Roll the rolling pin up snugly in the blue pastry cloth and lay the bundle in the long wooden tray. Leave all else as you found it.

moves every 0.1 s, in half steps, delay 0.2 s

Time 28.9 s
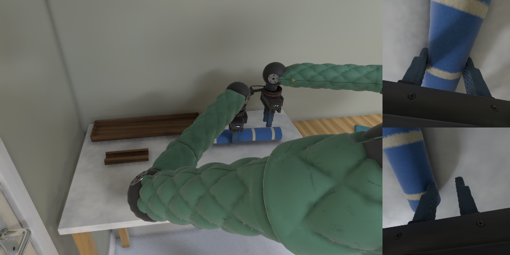C535 R574668494500600500491500600028e688597437 L537676481500599517495483598050e474626362

R527402486 L500450500
R549414471 L494438501
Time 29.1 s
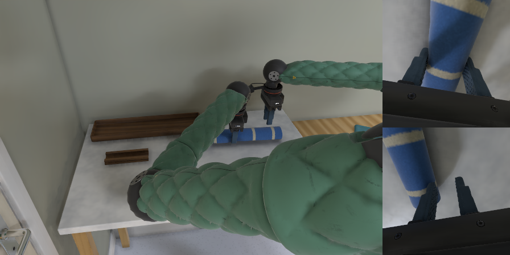C535 R574663494500600500491500600028e688596438 L537675481500599517495483598050e474626362

R569440460 L473432506
R578460454e571498485 L447436514
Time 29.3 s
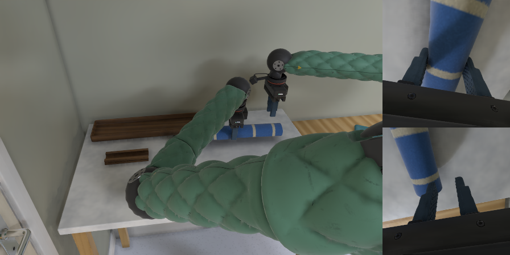C535 R578653492500600500491500600028e692591439 L537670481500599517495483598050e473625362

R578476454e568504481 L420458521
R569480459 L403482525
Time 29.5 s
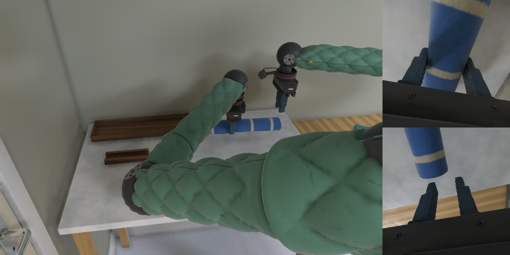C535 R585648488500600501491499600028e700588438 L533663482500599517495483598050e471622363

R558482465 L394492528502498502500
R548486469 L396494528502496500500
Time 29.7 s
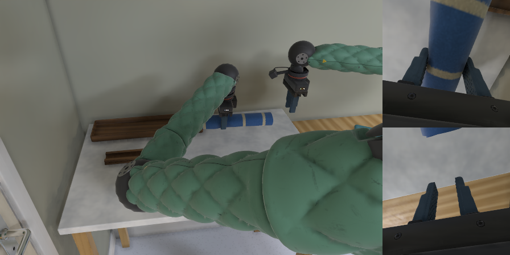C535 R593645483500600501491499600028e709588436 L524660485500599517495483598050e468619363

R529490480 L394494528
L397494526500496500500
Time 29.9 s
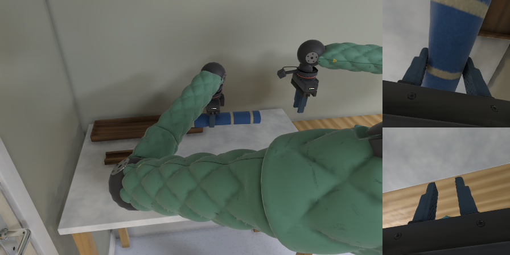C535 R599644480500600501491499600028e716588434 L513660488499598517495483598050e465616362

L397492526
L396492528500496502500
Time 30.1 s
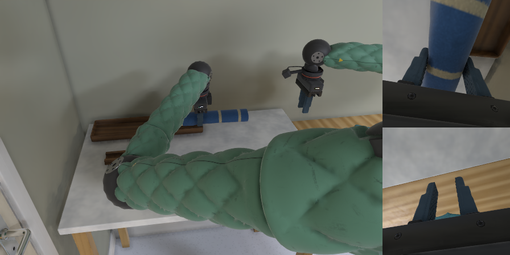C535 R601643478500600500491500600028e720587432 L502660491500598517494483598050e463614361

L397492526
L401492525502496500500
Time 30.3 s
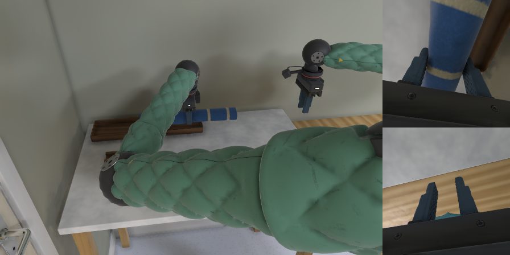C535 R601643478500600500491500600028e720587432 L491660494499599517492483598050e461612361

L403490525
L413492523
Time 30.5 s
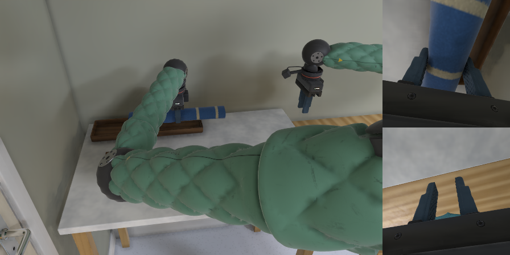C535 R601643478500600500491500600028e720587432 L480660498499599517491483598050e460609362

L420490521
L428492519500498502500
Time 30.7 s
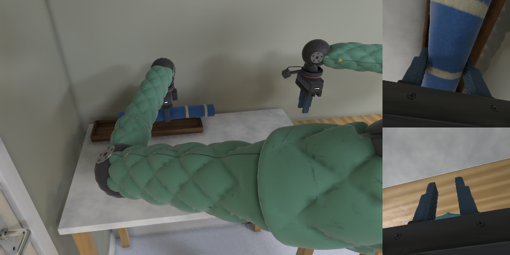C535 R601643478500600500491500600028e720587432 L470660500499599517490483598050e459607363

L435496516
L443502513
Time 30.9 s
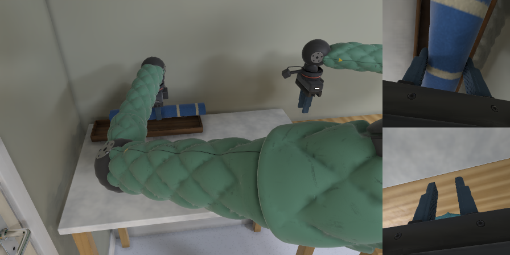C535 R601643478500600500491500600028e720587432 L461659503499599517490483598050e459605365

L460510510
L475518504
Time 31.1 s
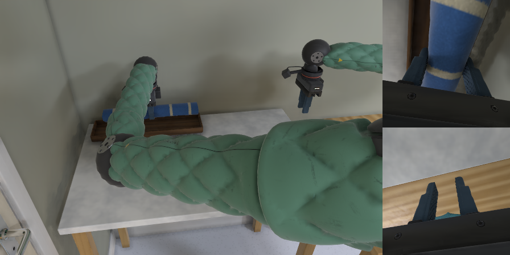C535 R601643478500600500491500600028e720587432 L454660505499599517489483598050e460603367

L490512500
L498500498
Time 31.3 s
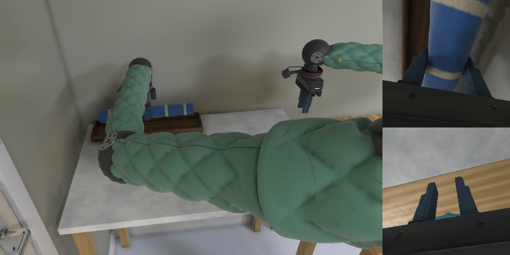C535 R601643478500600500491500600028e720587432 L450662506499599517489483598050e461602368

hold
hold
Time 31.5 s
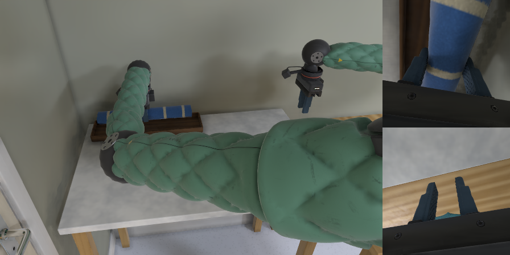C535 R601643478500600500491500600028e720587432 L449664506498599517489483598050e462603369

hold
R502498498
R502500500 L504492499
hold
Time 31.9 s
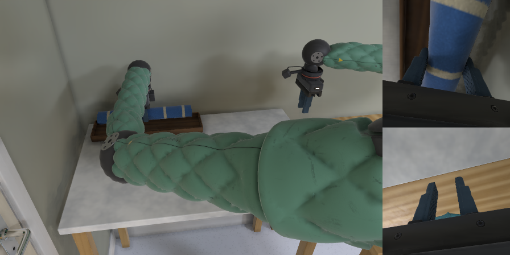C535 R601643478500600500491500600028e720587432 L449664506498599517489483598050e462603369

hold
hold
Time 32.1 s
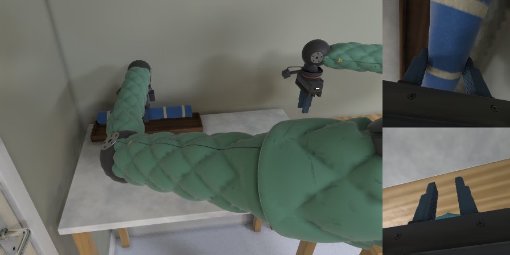C535 R601644479500600500491500600028e720587432 L450664506498599517489483598050e462603369

L503510496
L501530494e524504524
L503538492
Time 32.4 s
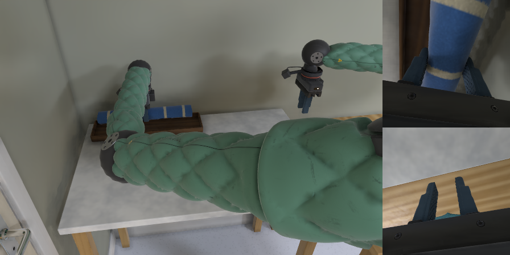C535 R601644479500600500491500600028e720587432 L450664506498599517489483598050e462603369

L502528490502500500500
L504520488
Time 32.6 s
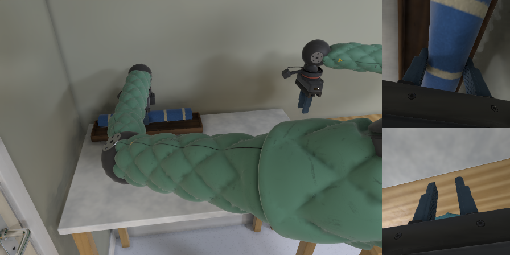C535 R601644479500600500491500600028e720587432 L450669506498599517489483598050e462603369

L504512488
L503502494
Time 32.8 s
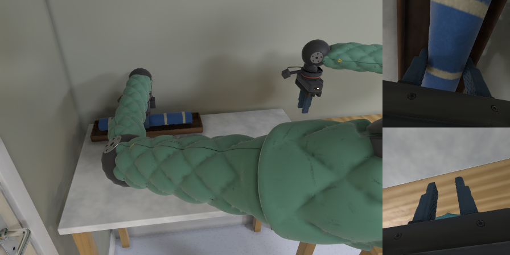C535 R601644479500600500491500600028e720587432 L450672505498598517489483598050e462605368

hold
hold
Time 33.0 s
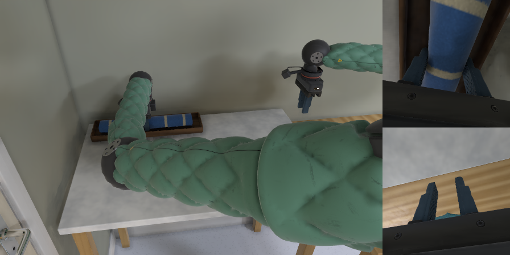C535 R601644479500600500491500600028e720587432 L450674504498598518490482598050e462606367

hold
hold
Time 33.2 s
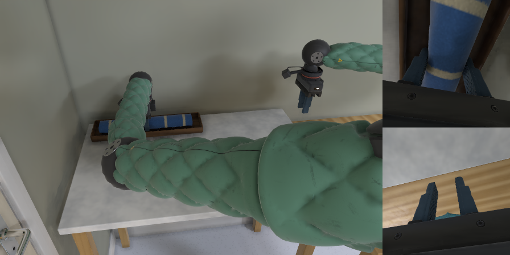C535 R601644479500600500491500600028e720587432 L450674504498598518489482598050e462606367

R502496498 L503494496500500500515
hold
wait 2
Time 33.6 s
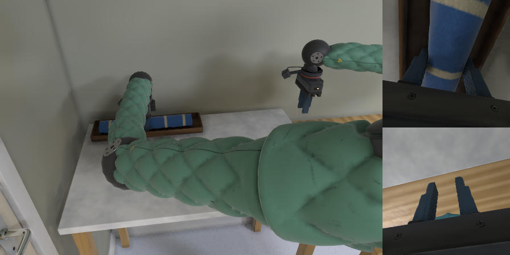C535 R601644479500600500491500600028e720587432 L450674504498598517490483598050e462606367

hold
L502498498
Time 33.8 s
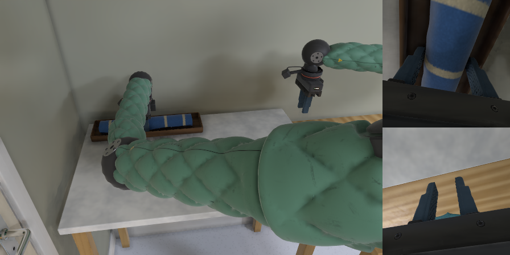C535 R601643479500600500491500600028e720587432 L450674504498598517490482598065e462606367

L503486496
L503462492
